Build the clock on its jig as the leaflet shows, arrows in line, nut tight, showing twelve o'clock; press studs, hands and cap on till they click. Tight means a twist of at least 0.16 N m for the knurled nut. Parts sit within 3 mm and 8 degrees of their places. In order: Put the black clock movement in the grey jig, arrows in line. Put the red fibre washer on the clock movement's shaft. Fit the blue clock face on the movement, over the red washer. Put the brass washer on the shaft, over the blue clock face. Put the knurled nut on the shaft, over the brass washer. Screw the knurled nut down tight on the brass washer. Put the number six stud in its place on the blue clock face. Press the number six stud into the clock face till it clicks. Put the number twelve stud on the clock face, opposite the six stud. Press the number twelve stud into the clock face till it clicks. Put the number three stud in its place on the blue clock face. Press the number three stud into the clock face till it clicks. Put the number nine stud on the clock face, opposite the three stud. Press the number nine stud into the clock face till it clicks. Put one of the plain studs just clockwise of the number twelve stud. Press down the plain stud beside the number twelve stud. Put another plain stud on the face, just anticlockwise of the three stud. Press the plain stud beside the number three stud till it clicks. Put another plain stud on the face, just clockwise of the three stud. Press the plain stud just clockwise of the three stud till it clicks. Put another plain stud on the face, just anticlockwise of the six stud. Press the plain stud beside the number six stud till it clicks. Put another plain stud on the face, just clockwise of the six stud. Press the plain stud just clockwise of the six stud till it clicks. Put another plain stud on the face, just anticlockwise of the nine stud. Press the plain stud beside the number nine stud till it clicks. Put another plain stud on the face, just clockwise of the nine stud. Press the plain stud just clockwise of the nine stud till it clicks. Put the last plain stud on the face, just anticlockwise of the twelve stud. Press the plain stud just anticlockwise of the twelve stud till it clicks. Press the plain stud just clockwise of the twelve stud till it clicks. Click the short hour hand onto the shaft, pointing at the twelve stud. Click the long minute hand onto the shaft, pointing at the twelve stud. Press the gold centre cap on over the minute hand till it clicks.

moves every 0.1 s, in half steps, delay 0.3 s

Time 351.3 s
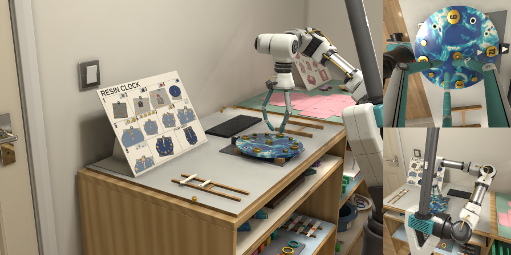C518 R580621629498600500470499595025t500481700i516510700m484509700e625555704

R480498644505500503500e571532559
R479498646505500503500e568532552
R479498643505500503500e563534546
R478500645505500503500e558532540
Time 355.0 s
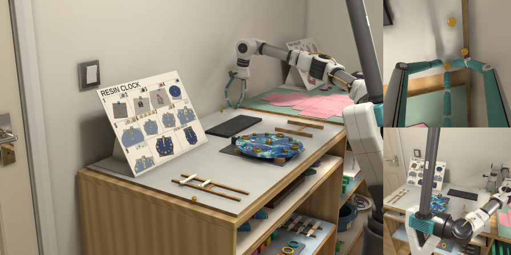C518 R557640778486599510471487595025t500481700i516510700m484509700e646585730

hold
Rt500506500i496497500m505497500
hold
Rt500506500i496497500m505497500
Rt500506500i495497500m505497500
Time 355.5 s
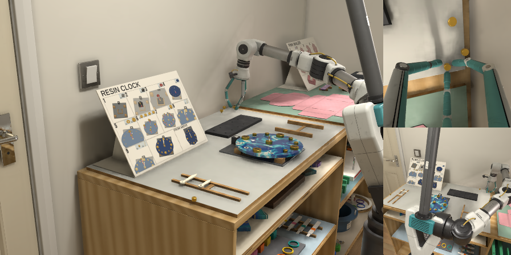C518 R557641777486598510471486595025t500481700i516510700m484509700e647585731

Rt500502500m501499500
Rt500504498i495497498m505497498
Rt500508496i491494495m511494495
Rt500510496i488493494m514492494
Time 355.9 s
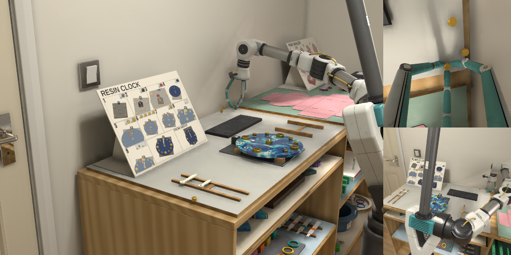C518 R557641777486598510471486595014t500487700i512507700m489507700e647585731

R501486496t500508497i490494496m511494495
R501468496t500507498
R501438496
R501408491
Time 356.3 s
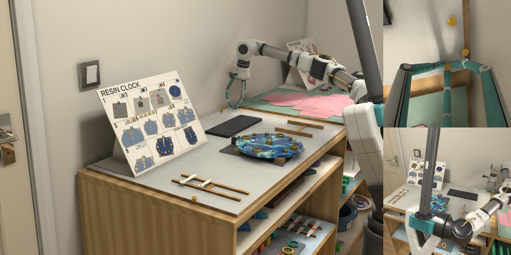C518 R557641777486598510471486595011t500489699i511507699m490506700e647585731

R503396468t500508497i489494496m511494496
R506404431
R510430395499500497500e530464499
R512460370m512493495
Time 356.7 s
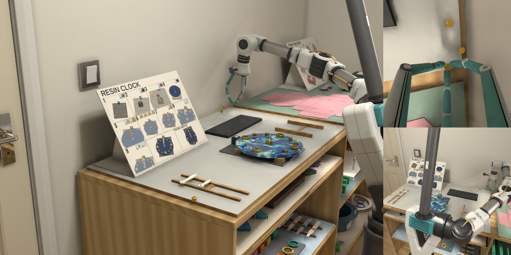C518 R557633777486598510471486595011t500489699i511506699m490506699e645581729

R515480359t500509497i488493495m513492495
R514494354t500510497i486492494m514492494
R514496354
R515498352497500498500
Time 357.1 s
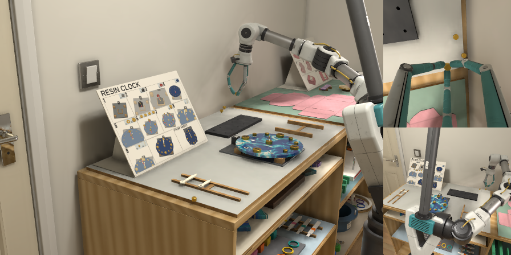C518 R558621764486598511471486595011t500489699i511507699m490506699e650574729

R513498351
R513496351
R514496354e495486494
R514498354
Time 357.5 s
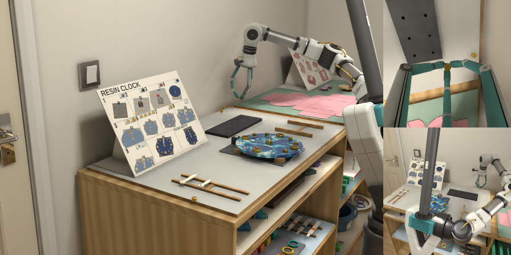C518 R560620741487599511471486595011t500489699i511507699m490506699e656573730

R514498354497500498500
R512498353
R514498354
R515498352
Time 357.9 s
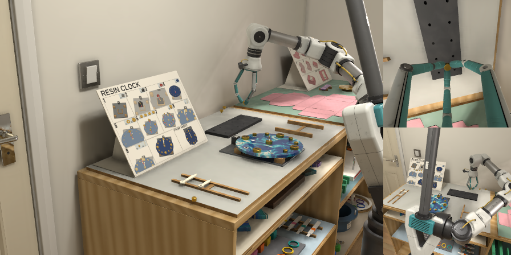C518 R562620717487599510471486595011t500489699i511507699m490506699e655571729

R514498354497500498500
R512498353e453476470
R512498353
R512498353
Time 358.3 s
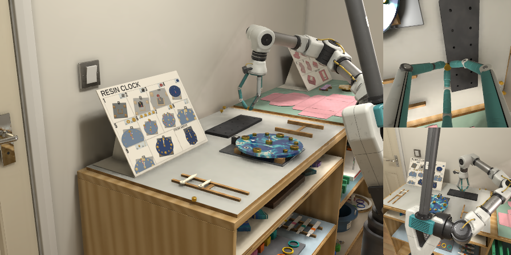C518 R564620694488599509471487595011t500489699i511507699m490506699e650568726

R514498354
R514498354498500499500
R514498354e433474442
R515498352497500498500e433472435
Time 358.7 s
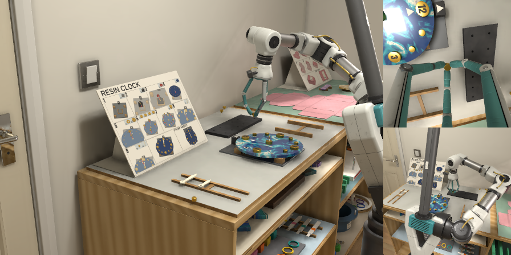C518 R566620670489599509471488595011t500489699i511507699m490506699e641563720

R514498354e435470428
R514500354e434474423
R512500355e436474417
R514500354498500499500e439474412
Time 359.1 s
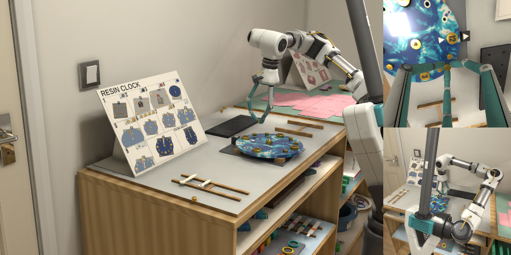C518 R568620647489599508471489595011t500489699i511507699m490506699e630557710

R512508363
R511522379
R509540406498500499500
R508556440
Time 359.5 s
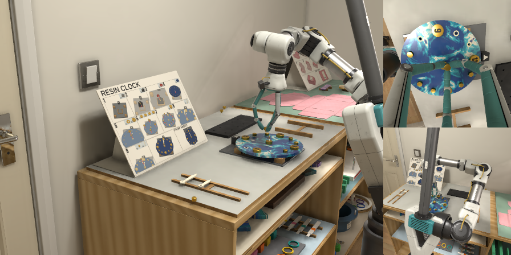C518 R570620624490599508471490595011t500489699i511507699m490506699e619552696

R504552469
R502534487
hold
hold
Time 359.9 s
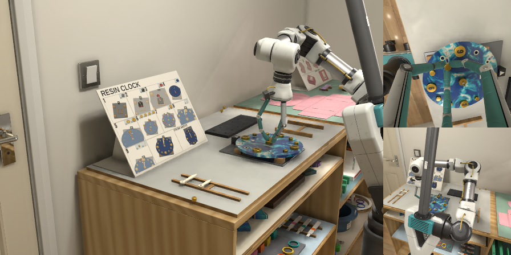C518 R572625607491599508471490595011t500489699i511507699m490506699e611551684

hold
hold
R499504497
R501510496
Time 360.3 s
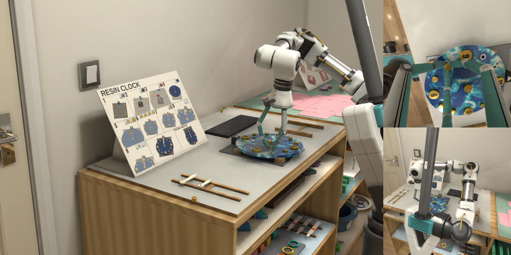C518 R572630605491599507471491595011t500489699i511507699m490506699e610553683

R501514496
R502512497
R501512498m515493494
R501510498
hold
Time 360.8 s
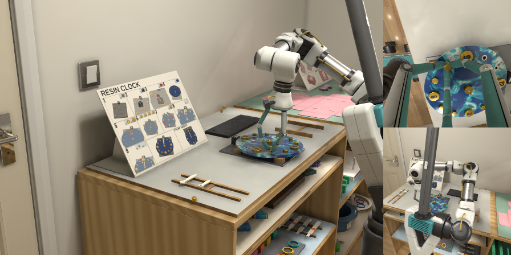C518 R572632605491599507471491595011t500489699i511507699m490506699e609554683

hold
R499500497
hold
hold
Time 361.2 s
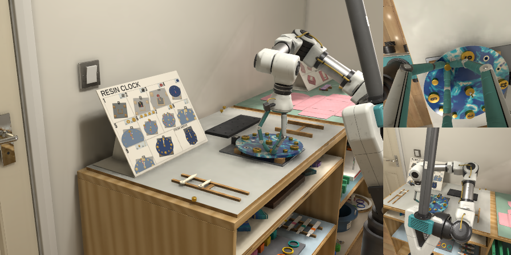C518 R572633605491599507471491595011t500489699i511507699m490506699e609554683

Rt500505498i493496497m508496497
Rt500499500i500500501m500500501
Ri501500500m499500500
Rt500498500i501501500m499501500
Rt500498500i501501499m498501499
Rt500497500i502501500m498501500
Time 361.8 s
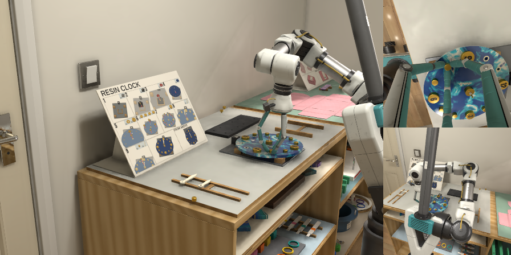C518 R572633605491599507471491595013t500488699i512507700m490507700e609554683

Rt500494500i504502500m495502500
Rt500493500i503501500m496502500
Rt500494501
Rt500496501
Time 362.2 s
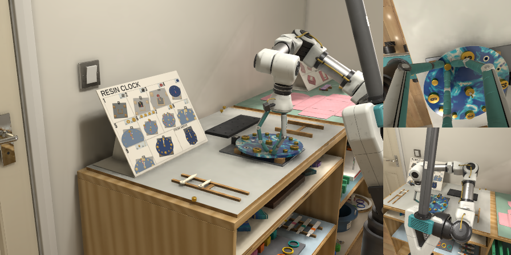C518 R572633605491599507471491595018t500486699i514508699m487508699e609554683

R499498497
Rt500497501
R499490497
R501478498
R498472503498500496500t500500501
R493478514492500490500t500502500
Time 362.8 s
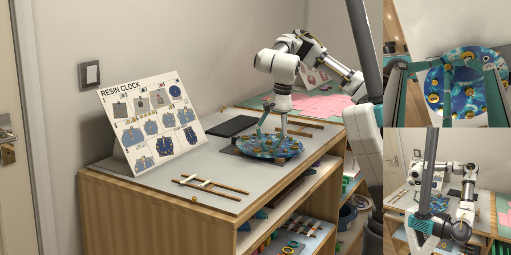C518 R572633605491599507471491595026t500480699i516509699m484510699e609554683

R490492522490500486500t500503499
R489504524489500485500t500502499
R492512519494500488500
R496514509496500492500
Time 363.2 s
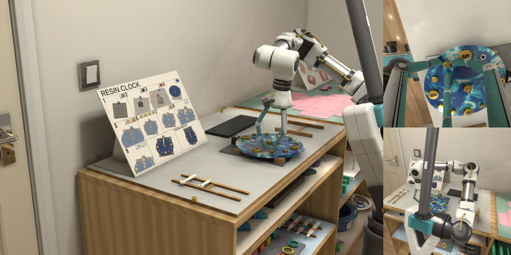C518 R571630606492600506471492595027t500479700i516509699m484510699e609554684

R499518502e497510508
R499522497
R499524497t500500501
hold
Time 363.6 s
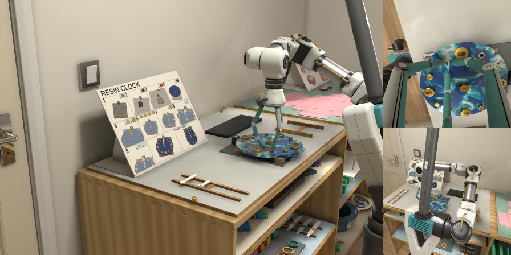C518 R570631609500600500470500596025t500481699i516509699m484510699e609559689

R499512502
R498494503t500498502
R502474494
R507450476t500498502
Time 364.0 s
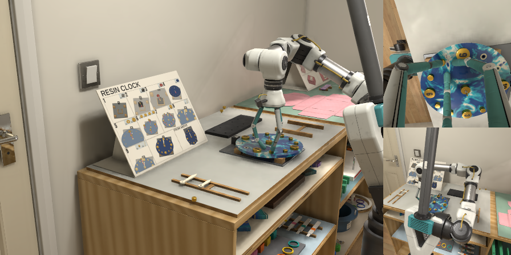C518 R571632609500600499470501596024t500483698i516509699m484510699e609560689

R511442466
R508456471t500500499
Rt500501499
R501494496
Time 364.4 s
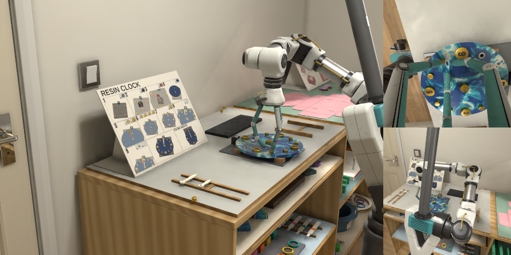C518 R571629609501600499470501596025t500481700i516509699m484510699e609558688

hold
hold
R499486523502498501500
R494478554501498503500
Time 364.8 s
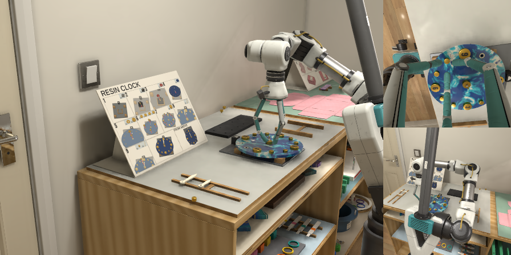C518 R571624605500600500470500596025t500481699i516509699m484510699e609555685

R490476592502498504500
R486484619502498504500
R483492634504496505500e559520587
R482496638504496505500e565520586
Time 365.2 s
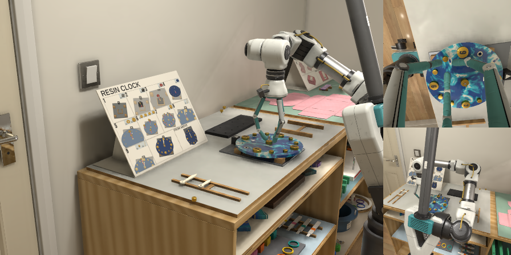C518 R571622608500600500470500595025t500481700i516509699m484510699e611555688

R483498641507496505500
R484498640505496503500
R483500641505496503500
R483500641505498503500
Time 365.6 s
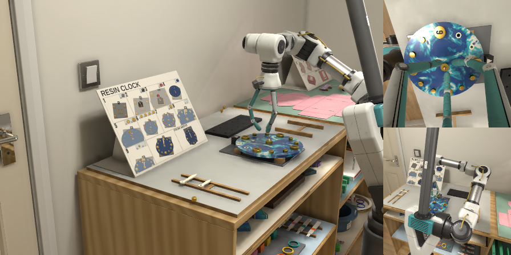C518 R568621629497600501468498595025t500481700i516509699m484510699e620558701

R483498641505498506500
R482498638505498506500
R483498641507496505500
R482498638507496505500e555522540
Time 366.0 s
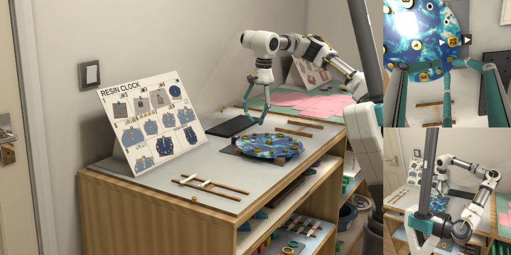C518 R565621653495600503466495594025t500481699i516509699m484510699e630562713

R483498641507496505500e553522536
R483498641e547518530
R483496641504496505500
R485496638505496506500
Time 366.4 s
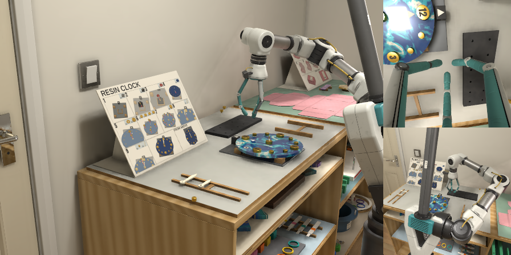C518 R562621676492600505465492593025t500481699i516509699m484510699e640567721

R484500640
R483500641507498505500
R483498641507498505500
R482496638507496505500
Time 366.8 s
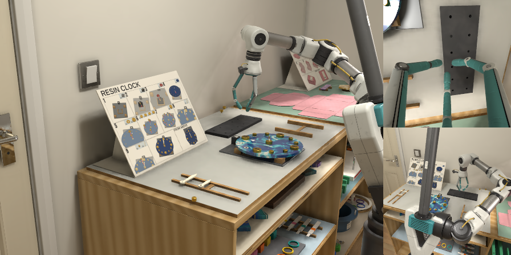C518 R559620699489599507463490592025t500481700i516509699m484510699e647569726

R482498638507496505500
R480500637505496506500
R478506631
R473512620507498505500
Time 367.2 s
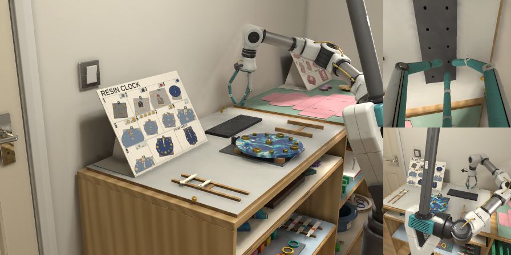C518 R556621723487599509462487591025t500481700i516509699m484510699e651572728

R467522604507498505500
R463532589
R459540569505498503500
R457544555
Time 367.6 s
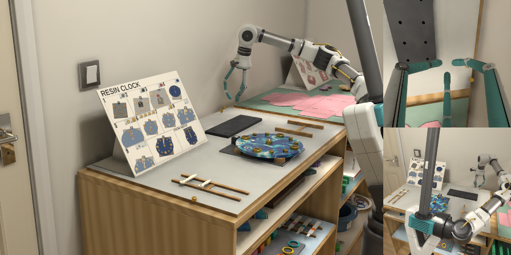C518 R552622745484598510460484590025t500481699i516509699m484510699e649575729

R457546538503498502500
R459544528503498502500
R473532515
hold
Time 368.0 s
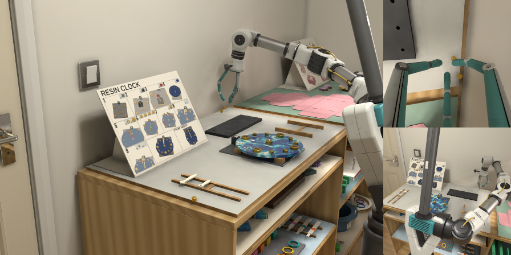C518 R545628758483598512459482590025t500481699i516509699m484510699e642578727

hold
hold
hold
R499514497
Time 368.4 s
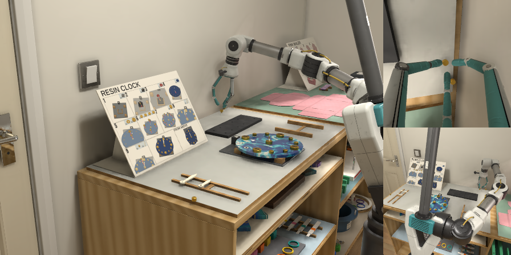C518 R540634762482598512459481589025t500481699i516509699m484510699e637581725

R501526496
R501536496
R499532497
R501520496
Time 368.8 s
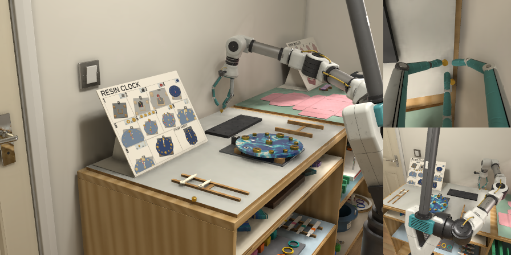C518 R540635762481597513459480589025t500481700i516509699m484510699e637582725

hold
hold
hold
hold
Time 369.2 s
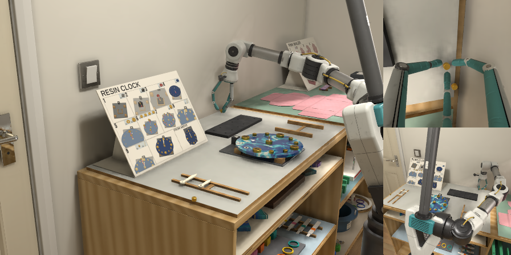C518 R540640762482597513459480589025t500481700i516509699m484510699e638584726

Rt500505500i496498500m504498500
hold
Rt500505500m504497500
Rt500505500i496498500m504497500
Rt500505500m504497500
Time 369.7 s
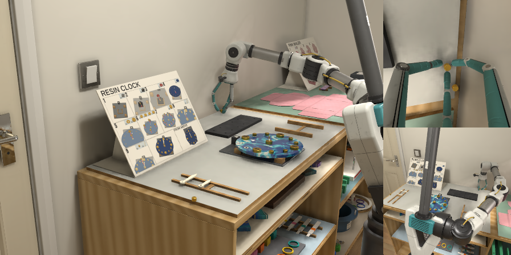C518 R540641762482597513459480589021t500484700i515508699m486509699e638585727

Rt500501500i496498500m501500500
Rt500504498i496497498m505497498
Rt500508497i491494496m511494496
Rt500510496i489493495m513492494
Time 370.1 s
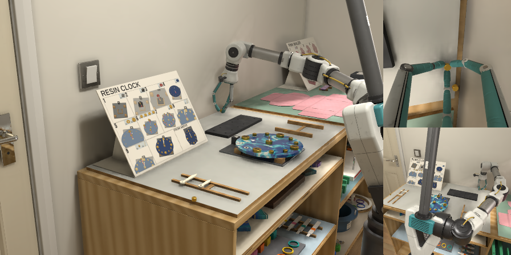C518 R540641762482597513459480589014t500488700i512507700m488507700e638585727

Rt500507498i491495497m510494496
R502486497
R506470495
R519444486i490496496m510494496
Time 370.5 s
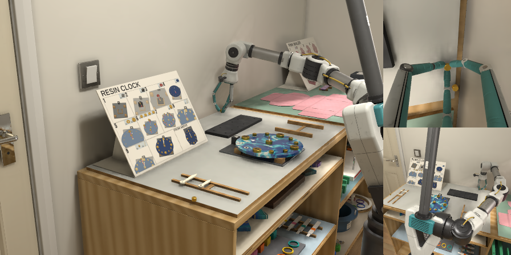C518 R540641762482597513459480589011t500489699i511506699m489506699e638585727

R538418473
R552406449t500508497i490495496e546454510
R553408420m511494495
R543428391499500497500
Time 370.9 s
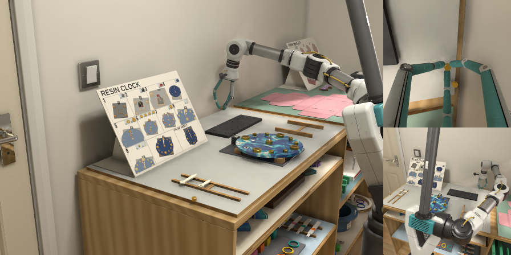C518 R541636761482597513459480589012t500489699i511506699m489506699e639583727

R529452370t500508497i489494496m513493495
R519472357498500496500t500509497i488493495m514492495
R509486350i487493495
R504492350497500498500
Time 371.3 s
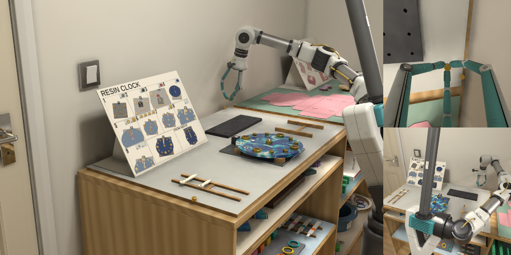C518 R549622749481597513459480589011t500489699i511506699m489506699e648575728

R503496349497500498500m514492494
R503498349497500498500e474486485
R503498349497500498500e468482480
R501498350497500498500
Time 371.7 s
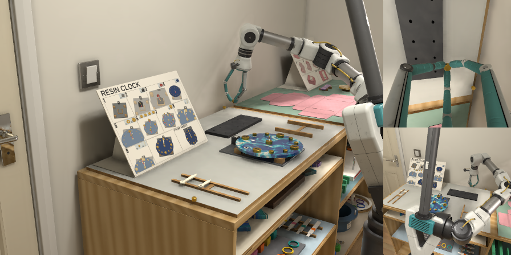C518 R551620725483598513459481589011t500489699i511506699m489506699e649572728

R501498350497500498500
R501498350497500498500
R503498349498500496500
R503498349
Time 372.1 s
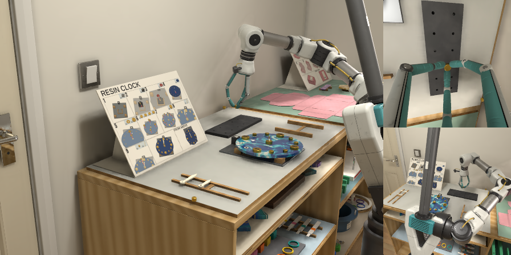C518 R551620701484598512459482589011t500489699i511506699m489506699e644569724

R503498349497498498500e440480453
R501498350497498498500e439478448
R501498350
R501498350497500498500
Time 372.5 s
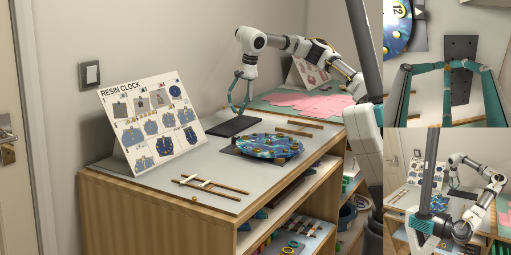C518 R551620677485598511459484590011t500489699i511506699m489506699e635566718

R501498350
R504498350
R503500351498500499500
R503508359
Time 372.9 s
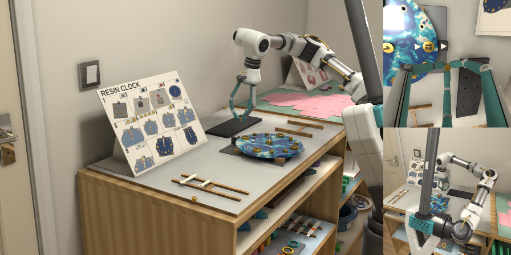C518 R551620653486599510458485589011t500489699i511506699m489506699e625561709

R502522375497500498500e446494424
R502540402
R500556437498500499500
R502554465
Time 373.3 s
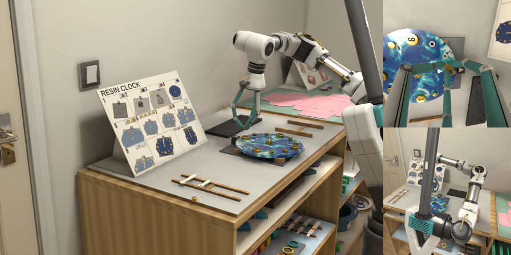C518 R552621630487599509458486590011t500489699i511506699m489506699e614558696

hold
R502514494
hold
hold
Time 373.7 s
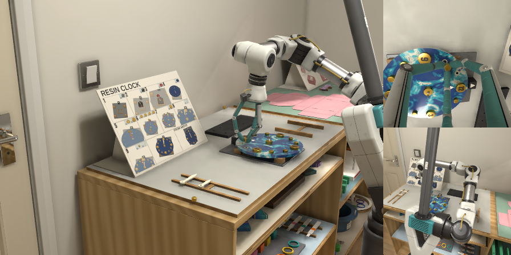C518 R552629619488599509458487590011t500489699i511506699m489506699e608559688

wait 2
R499504497
R499508497
R501512496i486494495m515492494
R501512496
